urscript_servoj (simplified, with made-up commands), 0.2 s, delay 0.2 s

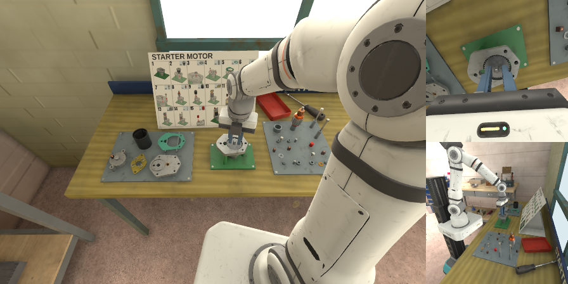R joints -28 9 124 0 47 28, 409 187 96, 0 0 -100, 0 -100 0, 19. Torso joints 407. Camera -3 167 605, 60 14 -79, 23 -97 0
servoj([-0.4909, 0.1492, 2.1629, 0.0004, 0.8267, 0.4904])
rq_move(211)
set_torso([0.407])

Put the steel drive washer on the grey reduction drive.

servoj([-0.3942, 0.1007, 2.1614, 0.0011, 0.8771, 0.2973])
rq_move(181)
